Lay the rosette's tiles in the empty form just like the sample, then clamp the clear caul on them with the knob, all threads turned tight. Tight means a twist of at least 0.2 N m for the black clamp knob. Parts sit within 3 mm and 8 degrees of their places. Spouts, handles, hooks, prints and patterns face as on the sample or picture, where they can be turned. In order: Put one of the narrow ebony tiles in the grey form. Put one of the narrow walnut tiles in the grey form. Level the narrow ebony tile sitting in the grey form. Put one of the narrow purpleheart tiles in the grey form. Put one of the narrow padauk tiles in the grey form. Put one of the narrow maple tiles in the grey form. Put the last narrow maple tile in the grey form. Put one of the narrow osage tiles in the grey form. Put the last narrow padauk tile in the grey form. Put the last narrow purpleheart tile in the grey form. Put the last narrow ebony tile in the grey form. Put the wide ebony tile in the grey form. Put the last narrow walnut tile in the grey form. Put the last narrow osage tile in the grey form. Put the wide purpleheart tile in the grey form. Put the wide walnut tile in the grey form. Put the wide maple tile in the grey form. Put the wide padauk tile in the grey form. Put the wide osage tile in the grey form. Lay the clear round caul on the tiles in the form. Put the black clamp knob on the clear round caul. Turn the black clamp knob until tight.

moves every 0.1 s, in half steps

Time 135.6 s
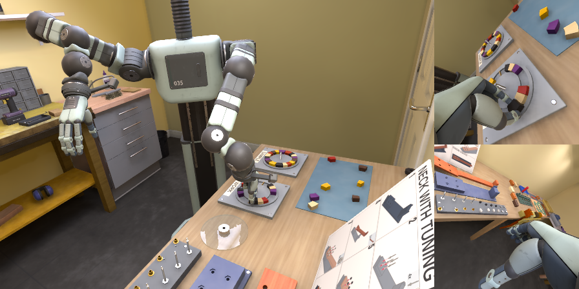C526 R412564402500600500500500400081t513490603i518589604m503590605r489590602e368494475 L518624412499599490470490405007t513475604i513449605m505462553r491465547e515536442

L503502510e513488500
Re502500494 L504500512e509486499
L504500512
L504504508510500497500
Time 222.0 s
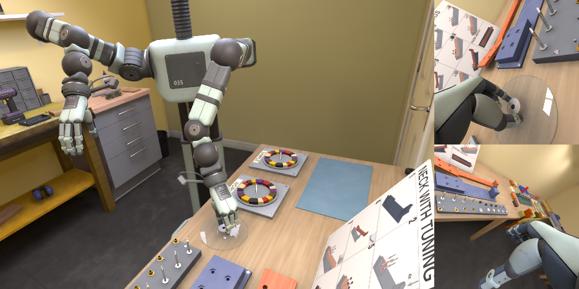C526 R412564402500600499500499400081t513490603i518589604m503590605r489590602e368494475 L495628388500600500453500589015t513480605i513442606m505464562r492466555e506524444

Lt502481494i503518494m500500497r500500497
Lt502476492i503522492
Lm500500497
L501488503m500500497r500500498
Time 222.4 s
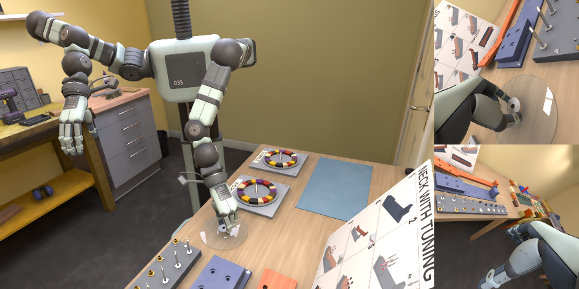C526 R412564402500600500500500400081t513490603i518589604m503590605r489590602e368494475 L495628388500600500453500589012t513478604i512443605m505464558r492466553e506524444

L501472503r500500498
L508454512m500500497r500500498
L520438527
L535440545m500500497r500500498
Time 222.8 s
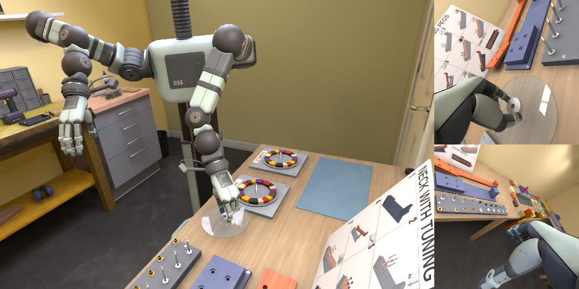C526 R412564402500600500500500400081t513490603i518589604m503590605r489590602e368494475 L498618391500600500453500588012t513478604i512443605m505464555r492466551e508516445

L547456562
L555474571
L556482574m500499499r500499498
L558488575501500498500
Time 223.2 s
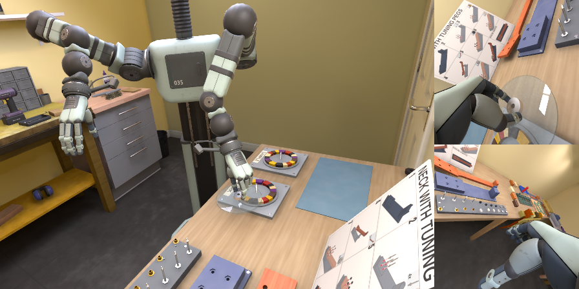C526 R412564402500600500500500400081t513490603i518589604m503590605r489590602e368494475 L507613404500600500453500589012t513478604i512443605m505464553r492466549e517504448

L557490576
L555496576
L554500573m500499500r500499499
L542508558
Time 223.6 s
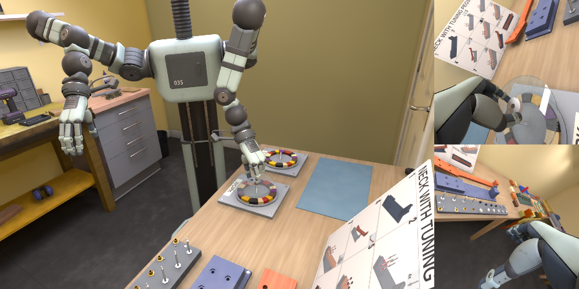C526 R412564402500600500500500400081t513490603i518589604m503590605r489590602e368494475 L520613422500600500454500589013t513478604i512443605m505462553r492465547e523500450

L529510538
L514508520
hold
L501500503
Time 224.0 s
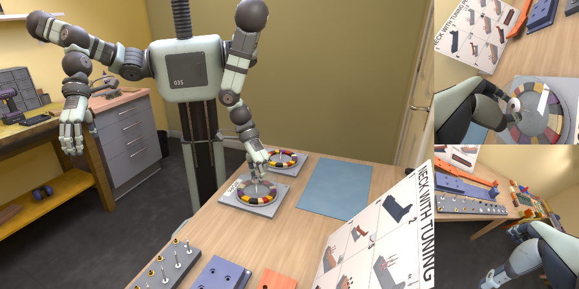C526 R412564402500600500500500400081t513490603i518589604m503590605r489590602e368494475 L522614425500600500454500589013t513478604i512443605m505462553r492464547e524501449

hold
hold
hold
hold
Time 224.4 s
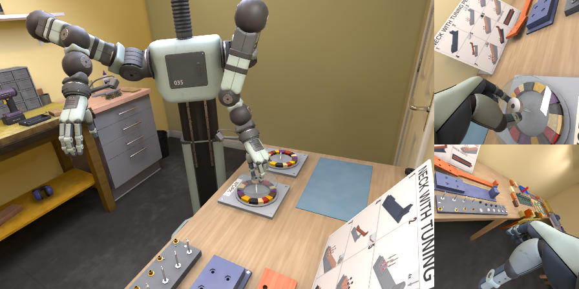C526 R412564402500600500500500400081t513490603i518589604m503590605r489590602e368494475 L522614425501600500453500589013t513478604i512443605m505462553r492464547e524501449

L499498502
hold
L499498502
hold
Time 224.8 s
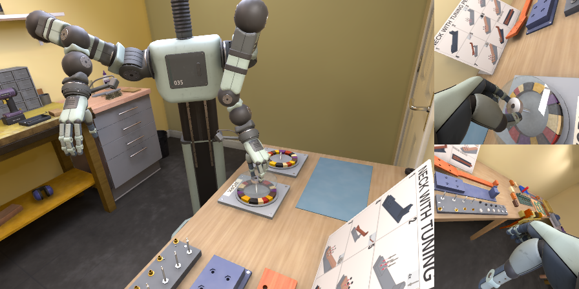C526 R412564402500600500500500400081t513490603i518589604m503590605r489590602e368494475 L522615425501600500454500589013t513478604i512443605m505462553r492464547e524501449

hold
L501500503499500502500
L503502503495500507500
L505506504494500511500
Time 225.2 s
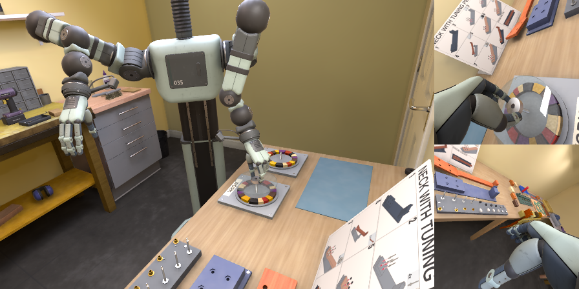C526 R412564402500600500500500400081t513490603i518589604m503590605r489590602e368494475 L522615425498600498453500589013t513478604i512443605m505462553r492464547e525502449

L505508504495500509500
L503508503
L501510503
L499510502
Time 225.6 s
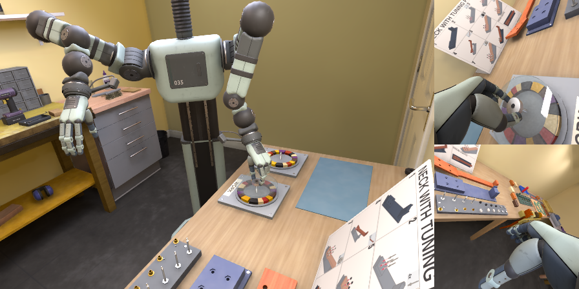C526 R412564402500600500500500400081t513490603i518589604m503590605r489590602e368494475 L523618425495600497454501589013t513478604i512443605m505462553r492464547e528504448

L499510502
L501508503
L503510503t501478493i504522492r500499500
L501510503
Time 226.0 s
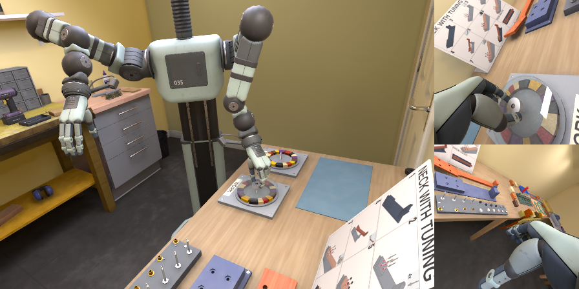C526 R412564402500600500500500400081t513490603i518589604m503590605r489590602e368494475 L523620425495600497453501589013t513478604i512443605m505462553r492464547e527507447

L501510503
L501508503
L501508503
L501506503
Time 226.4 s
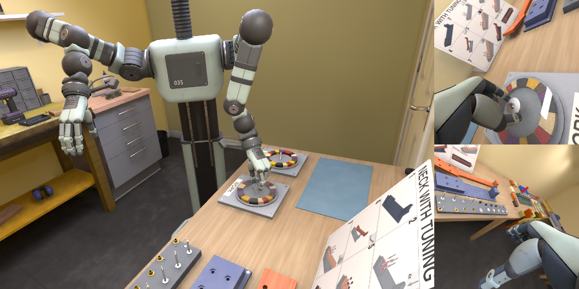C526 R412564402500600499500499400081t513490603i518589604m503590605r489590602e368494475 L523622425495600496454501589013t512478604i513443605m505462553r492463547e527509446

L501498503
hold
hold
hold
hold
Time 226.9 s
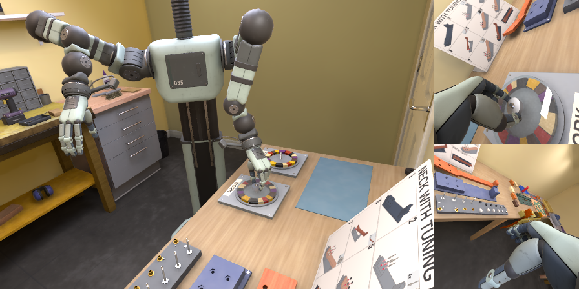C526 R412564402500600500500500400081t513490603i518589604m503590605r489590602e368494475 L523622425495600497453501589013t512478604i513443605m505462553r492463547e527508446

hold
Lt502484496i502516496
Lt501495499i501505499
Lt500501500i500499500
hold
Lt500501500
Li500499500
Lt500503500i500497500
Lt500508500i500492500m500501503r500501503
Lt501508500i500493500m500501506r500501504
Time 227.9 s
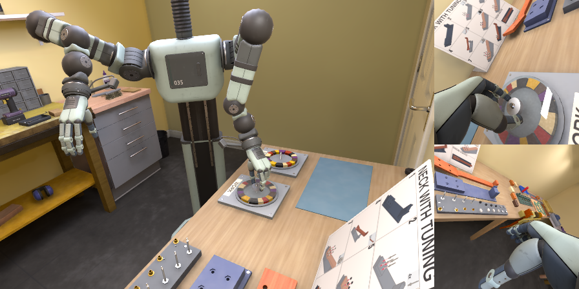C526 R412564402500600500500500400081t513490603i518589604m503590605r489590602e368494475 L523622425495600497454501589020t512483604i513438605m505462553r492464547e527508446

Lt501505500i500496500m500502506r500501504
Lt501501500m500500506r500501505
Li500501500m500500504r500501504
Lr500501504
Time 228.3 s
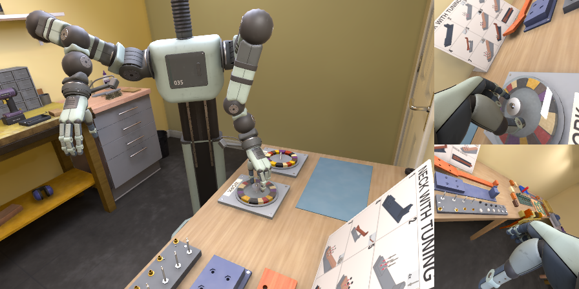C526 R412564402500600500500500400081t513490603i518589604m503590605r489590602e368494475 L523622425495600497454501589026t513488605i513434605m505463561r492465553e527508446

hold
L501492503m500500501
L501478503
L508464503500496500500
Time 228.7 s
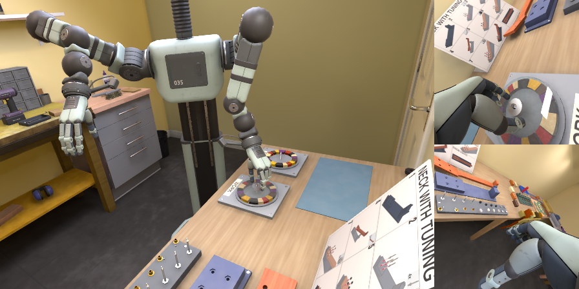C526 R412564402500600500500500400081t513490603i518589604m503590605r489590602e368494475 L523620425495600497453501589026t513487605i513434605m505463562r492466555e527507447

L538464506501484498500
L573470510501472498500
L595482514500464500500
L606492513500460500500
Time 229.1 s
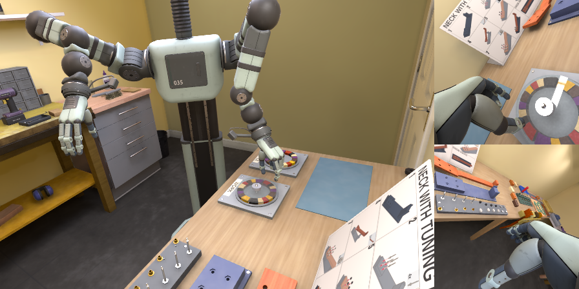C526 R412564402500600499500499400081t513490603i518589604m503590605r489590602e368494475 L535614427496600496439501579026t513487605i513434605m505463562r492466555e534500451

L610498513503458499500
L608500512503458499500
L605500515501460498500
L605500515501462498500
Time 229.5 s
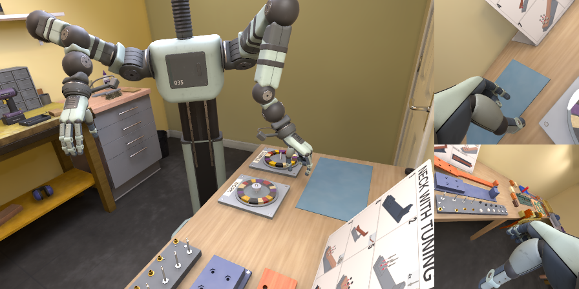C526 R412564402500600500500500400081t513490603i518589604m503590605r489590602e368494475 L558614429498600496418500557026t513487605i513434605m505463562r492466555e547500454

L608502514501462498500
L608504514503462499500
L606504513502462501500e553512524
L607504512500462500500e551518523
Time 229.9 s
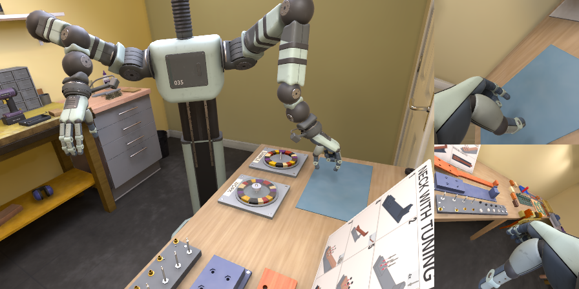C526 R412564402500600500500500400081t513490603i518589604m503590605r489590602e368494475 L581615432499600497405500531026t513487605i513434605m505463562r492466555e559501460

L606504513501462498500
L606506513501462498500
L606506513502464501500
L605506515502464501500
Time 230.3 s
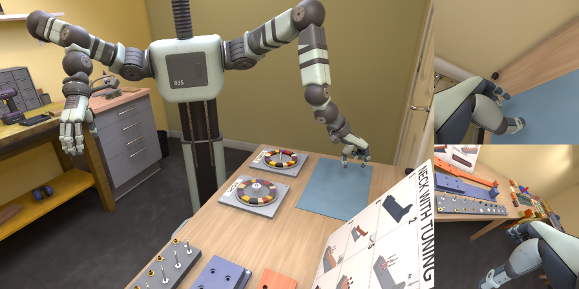C526 R412564402500600499500499400081t513490603i518589604m503590605r489590602e368494475 L604616435500600498400500504026t513487605i513434605m505463562r492466555e567506464

L605508515501464498500
L606508513501464498500
L604508513502464501500
L604508513502466501500
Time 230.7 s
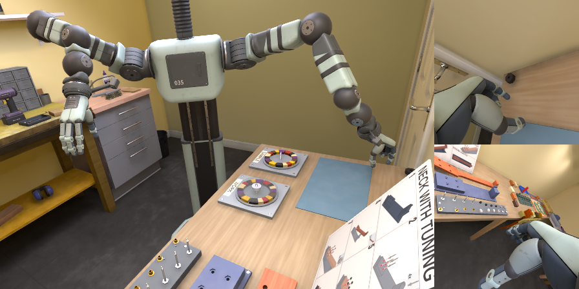C526 R412564402500600499500499400081t513490603i518589604m503590605r489590602e368494475 L627618438500600500403500477026t513487605i513434605m505463562r492466555e573516464

L601512514500466500500
L595512514501470498500
L571508509501482498500
L543504505
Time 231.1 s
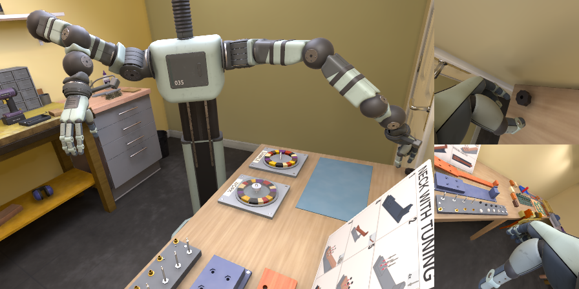C526 R412564402500600500500500400081t513490603i518589604m503590605r489590602e368494475 L646621440500600501409500458026t513487605i513434605m505463562r492466555e575533464

L520498503
L506496502498500499500
hold
hold
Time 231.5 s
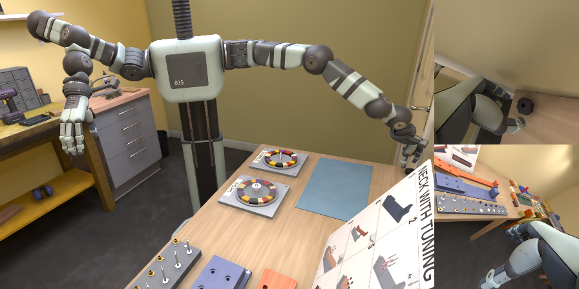C526 R412564402500600499500499400081t513490603i518589604m503590605r489590602e368494475 L649621440500600500409500458026t513487605i513434605m505463562r492466555e576536464

hold
hold
L495496502
hold
hold
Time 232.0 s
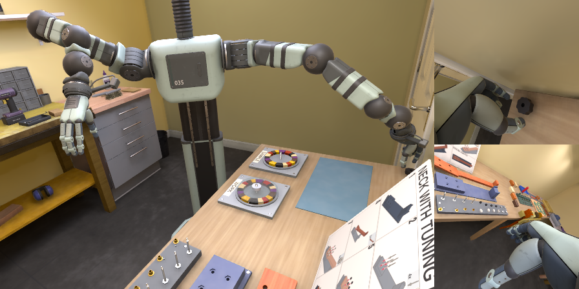C526 R412564402500600500500500400081t513490603i518589604m503590605r489590602e368494475 L649621440500600500409500458026t513487605i513434605m505463562r492466555e576536464

hold
L497498501
L501500498
L503504497
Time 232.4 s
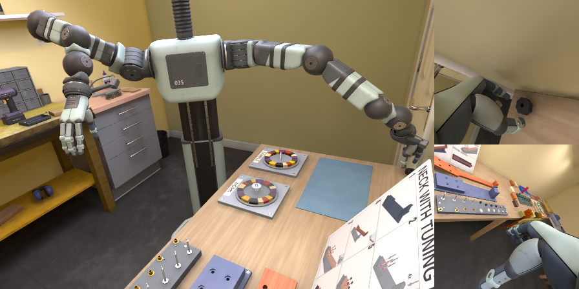C526 R412564402500600500500500400081t513490603i518589604m503590605r489590602e368494475 L649622440500600500409500458026t513487605i513434605m505463562r492466555e576537464

L503506497
L503506499
L500508500
L499508502
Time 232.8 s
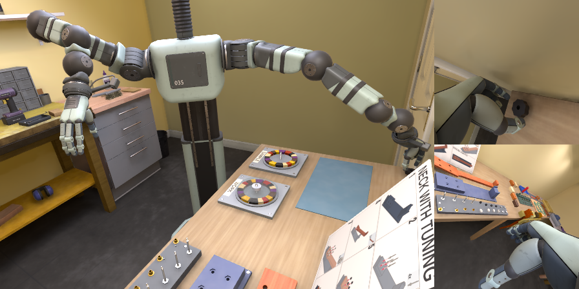C526 R412564402500600500500500400081t513490603i518589604m503590605r489590602e368494475 L650624439500600500409500458026t513487605i513434605m505463562r492466555e575541464

L499508502
L499508502
L497510503
L497508501
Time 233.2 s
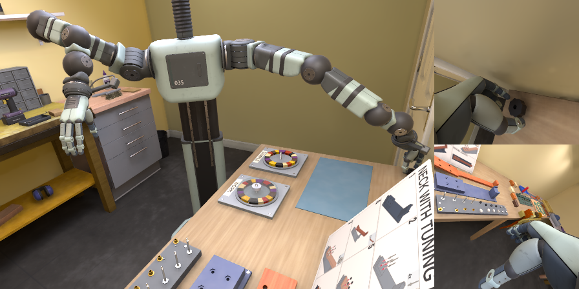C526 R412564402500600500500500400081t513490603i518589604m503590605r489590602e368494475 L650626439500600500409500458026t513487605i513434605m505463562r492466555e575544464

L497508501
L497508503
L497506503
L497502503
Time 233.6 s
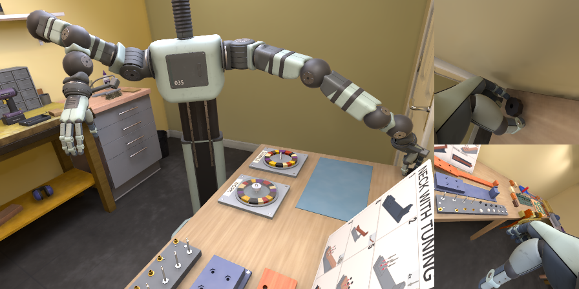C526 R412564402500600500500500400081t513490603i518589604m503590605r489590602e368494475 L650628439500600500409500458026t513487605i513434605m505463562r492466555e574547464

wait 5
L499496504
hold
hold
hold
Lt500496500i500503500
Lt500495500i500505500
Lt500495500i500505500
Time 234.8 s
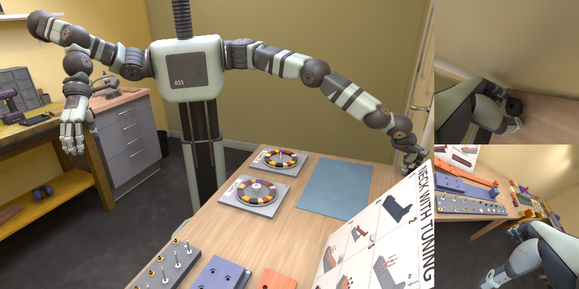C526 R412564402500600500500500400081t513490603i518589604m503590605r489590602e368494475 L650628439500600500409500458022t513485605i513437605m505463562r492466555e574547465

Lt500495500i500505500
Lt500496500i500505500
Lt500496500i500505500
Lt500497499i500504499
Lt500490497i501510497m500500498r500500498
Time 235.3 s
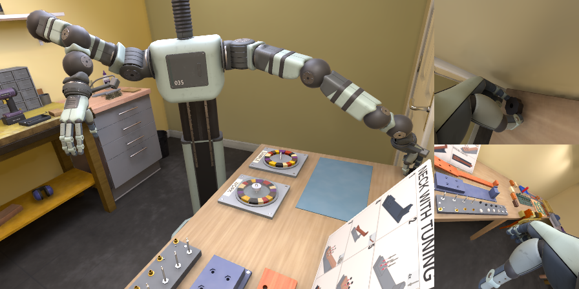C526 R412564402500600500500500400081t513490603i518589604m503590605r489590602e368494475 L650628439500600500409500458017t513482605i513441606m505463562r492466555e574547465

Lt501483495i502516495m500500497
Lt501481495i502517495r500500498
L497488503m500500497r500500498
L497472503t501485496i502515496m500500497r500500498
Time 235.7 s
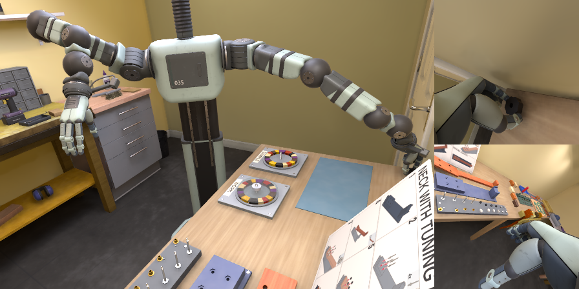C526 R412564402500600500500500400081t513490603i518589604m503590605r489590602e368494475 L650628439500600500409500458015t513480604i512442605m505463559r492466553e574546464

L483456500t501491498i502509498r500500498
L458448499t501493499i502508499m500500497r500500498
L431452496500498500500t501492498r500500498
L410464495i501509498m500500498r500500498
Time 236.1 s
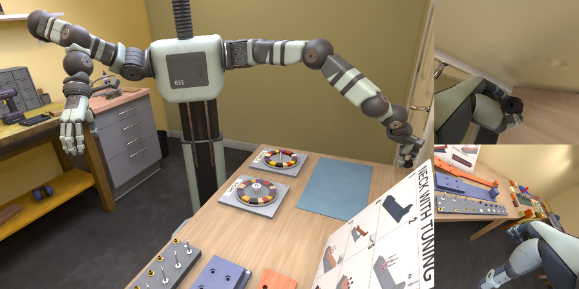C526 R412564402500600500500500400081t513490603i518589604m503590605r489590602e368494475 L643619438500600500410500457016t513480604i513442605m505463556r492466550e574530463

L400476493500498500500t501489498i501511497m500500498r500500498
L396484492t500488497i501513496m500500498r500499498
L396488492500498500500t500489498i501511497
L396490492t500491498i501508498m500499498r500499499
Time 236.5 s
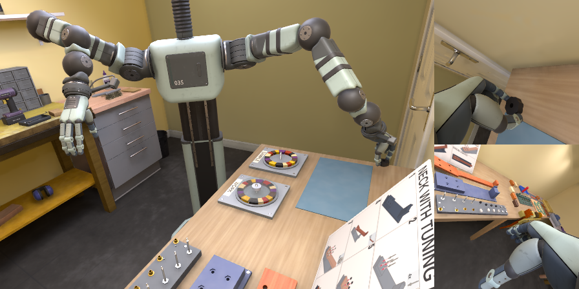C526 R412564402500600500500500400081t513490603i518589604m503590605r489590602e368494475 L624615436500600499410500457015t513481604i513442605m505463554r492465548e570517461

L396490492502498501500t500492499i501507499m500499499r500499499
L396490494502498501500
L396492492
L398494492500498500500i501508498
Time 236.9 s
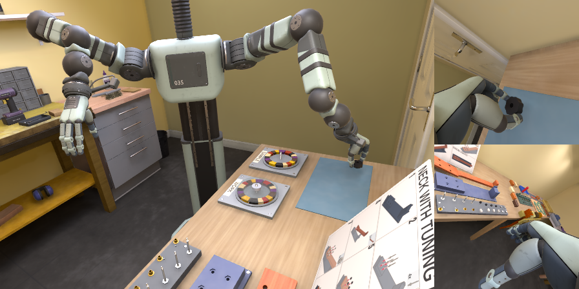C526 R412564402500600500500500400081t513490603i518589604m503590605r489590602e368494475 L600613433501600500411501455016t512480604i512441605m505462553r492464547e563511458

L398494492
L398494492
L398496492499498502500
L398498494
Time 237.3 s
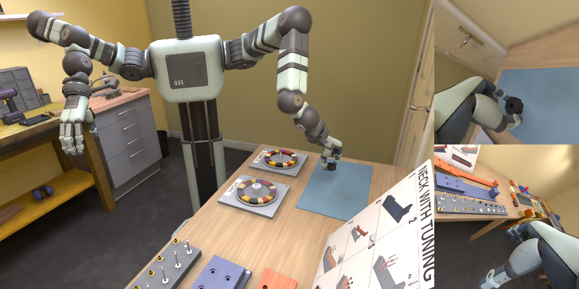C526 R412564402500600500500500400081t513490603i518589604m503590605r489590602e368494475 L581612431501600500411501455016t512481605i512442605m505462553r492464547e553509453

L398498492502498501500
L398496492502498501500
L398498492
L398500494500498500500
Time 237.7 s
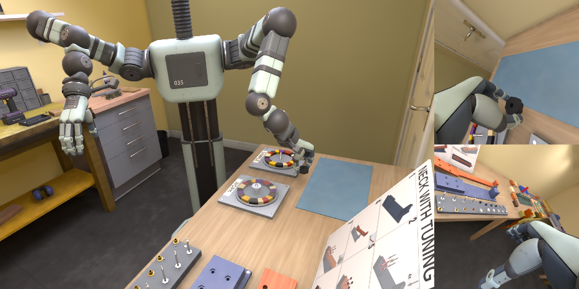C526 R412564402500600500500500400081t513490603i518589604m503590605r489590602e368494475 L556612429500600500412500453016t512481605i512442605m505462553r492464547e541509448

L398500492
L399500491500498500500
L400502493e421514488
L402504494499498502500e417512493
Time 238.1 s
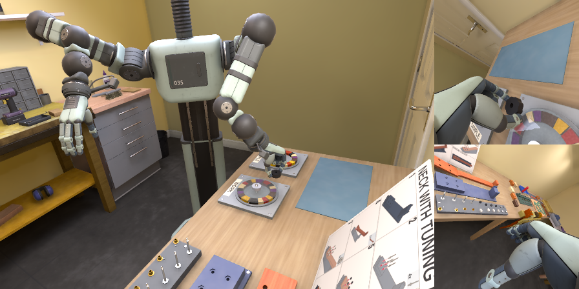C526 R412564402500600500500500400081t513490603i518589604m503590605r489590602e368494475 L534612426501600500412501452016t512481605i512442605m505462553r492464547e526511445

L419506496e434518495
L446508497e456520497
L473506499
L491502501
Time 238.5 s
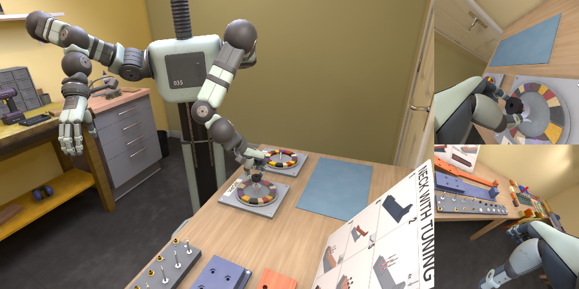C526 R412564402500600500500500400081t513490603i518589604m503590605r489590602e368494475 L521614425500600500413500452016t512481605i512442605m505462553r492464547e516514445

L501500503
hold
hold
hold
hold
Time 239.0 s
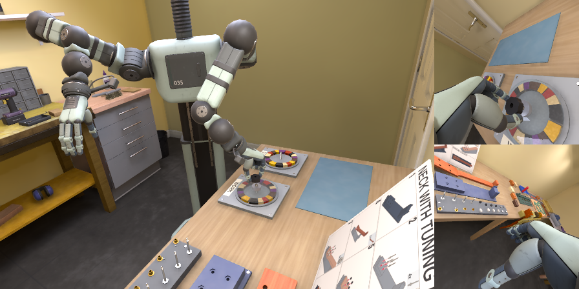C526 R412564402500600500500500400081t513490603i518589604m503590605r489590602e368494475 L521614425500600500412500452016t512481605i512442605m505462553r492464547e516514445

L506500502
L506502500
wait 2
L503498503
hold
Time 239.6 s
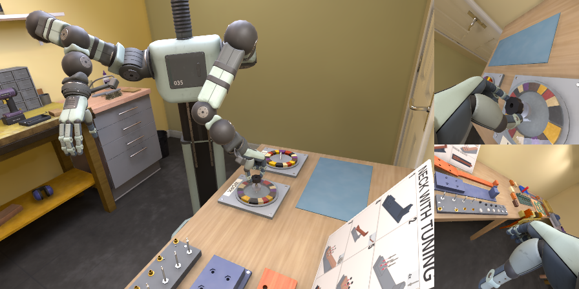C526 R412564402500600500500500400081t513490603i518589604m503590605r489590602e368494475 L522614425500600500412500452016t512481605i512442605m505462553r492464547e516514445

L503500503
L502502505
L502504505497500501500
L503504503
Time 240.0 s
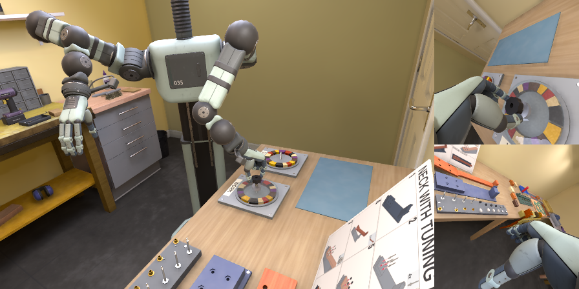C526 R412564402500600500500500400081t513490603i518589604m503590605r489590602e368494475 L522615425500600499412499452016t512481605i512442605m505462553r492464547e517514445

hold
L501500503
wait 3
L503500503
L503502503
L501506503499500502500
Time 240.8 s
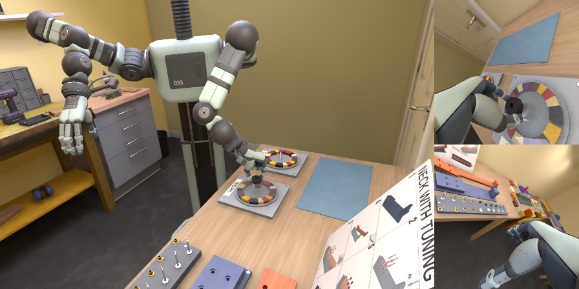C526 R412564402500600500500500400081t513490603i518589604m503590605r489590602e368494475 L522616425500600499412499452016t512481605i512442605m505462553r492464547e517515444

L501510503
L501510503
L504510501
Lt501490498
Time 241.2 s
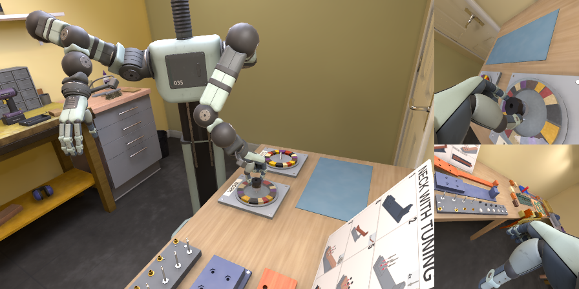C526 R412564402500600500500500400081t513490603i518589604m503590605r489590602e368494475 L522618425499600498412498452016t512481605i512442605m505462553r492464547e517516444

L501498503
Lt502489497i502509498
hold
hold
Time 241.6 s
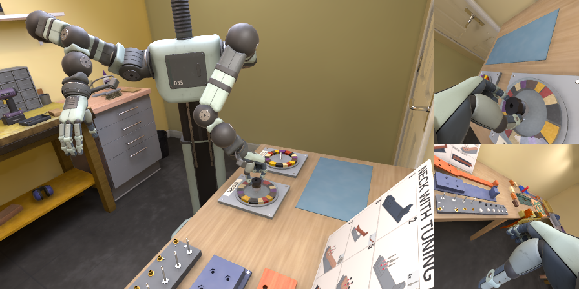C526 R412564402500600500500500400081t513490603i518589604m503590605r489590602e368494475 L521618425499600498412498452016t512481604i513442605m505462553r492464547e517516444

Lt501490498i501509498
hold
L504500501500502500500t501492499i501507499
L504500501501516498500
L504500501501534498500t501492499i501506499
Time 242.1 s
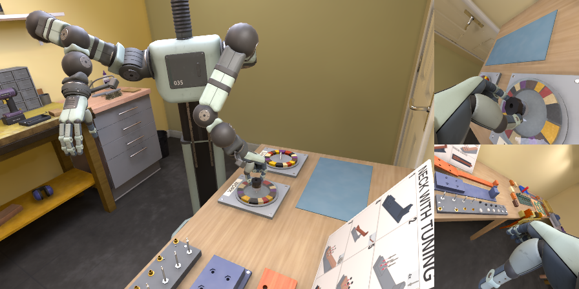C526 R412564402500600500500500400081t513490603i518589604m503590605r489590602e368494475 L522618425500600499410499456016t512481604i513442605m505462553r492464547e516516444

L504500501501558498500t501491498i501507498
L506500502501578498500t501490498i501509498
L506500502500590500500t501488497i501510497
L504500501500592500500t501493499i501505499
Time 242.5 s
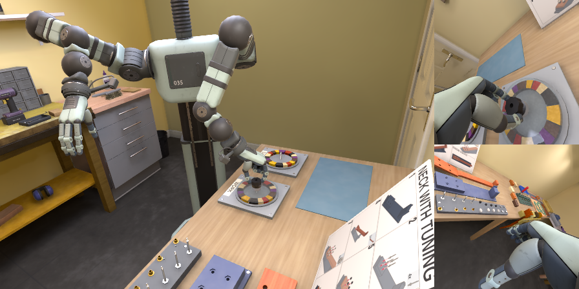C526 R412564402500600500500500400081t513490603i518589604m503590605r489590602e368494475 L522618425500600500400500507016t513481604i513442605m505462553r492464547e513510446

L504500501500592500500m500500501
L504500501498594499500r500500501
L504500501497594501500t499494499
L503500499500590500500t499493499i500507499m500500501
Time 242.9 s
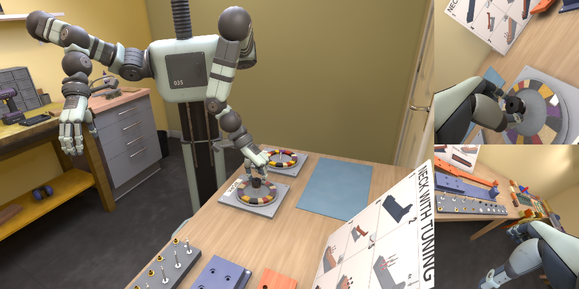C526 R412564402500600500500500400081t513490603i518589604m503590605r489590602e368494475 L523618425500600500428500569016t514480604i513441605m505462554r492464548e514505448

L503500499500584500500t499494499i501506499
L502500501499576502500e571484505
L502502501499570502500
L500500500500566500500i501508499
